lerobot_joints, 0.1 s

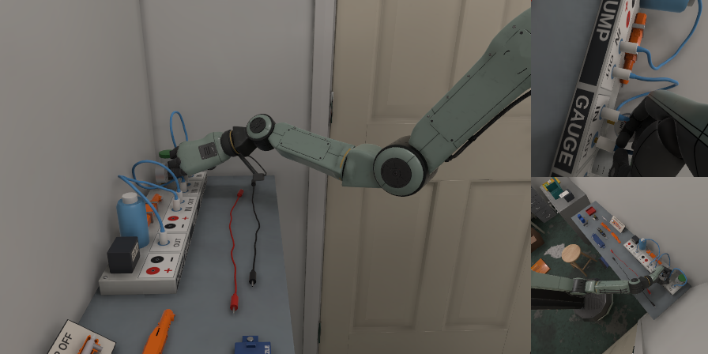R joints 4 28 69 41 -39 -117, 868 13 68, 84 -28 -46, 32 95 1, 0, tips 20 44 128, 25 64 131, 8 52 85, -13 49 76. Torso joints 656. Base. Camera 106 768 467, 51 -78 -37, -84 -55 0
{"j1.pos": 4.4, "j2.pos": 28.4, "j3.pos": 68.9, "j4.pos": 41.4, "j5.pos": -38.8, "j6.pos": -116.9, "grip.pos": 0, "thumb_x.pos": 20.4, "thumb_y.pos": 44.3, "thumb_z.pos": 128.3, "index_x.pos": 25.0, "index_y.pos": 64.0, "index_z.pos": 130.6, "middle_x.pos": 8.0, "middle_y.pos": 52.1, "middle_z.pos": 85.3, "ring_x.pos": -13.3, "ring_y.pos": 48.5, "ring_z.pos": 75.9, "t1.pos": 655.6, "forward.pos": 0.0, "left.pos": 0.0, "turn_left.pos": 0.0}

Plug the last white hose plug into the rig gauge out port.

{"j1.pos": 4.4, "j2.pos": 28.8, "j3.pos": 65.1, "j4.pos": 43.3, "j5.pos": -37.5, "j6.pos": -119.6, "grip.pos": 0, "thumb_x.pos": 22.2, "thumb_y.pos": 49.1, "thumb_z.pos": 126.8, "index_x.pos": 25.6, "index_y.pos": 58.2, "index_z.pos": 128.9, "middle_x.pos": 7.9, "middle_y.pos": 52.1, "middle_z.pos": 85.0, "ring_x.pos": -13.3, "ring_y.pos": 49.0, "ring_z.pos": 75.4, "t1.pos": 654.0, "forward.pos": 0.0, "left.pos": 0.0, "turn_left.pos": 0.0}
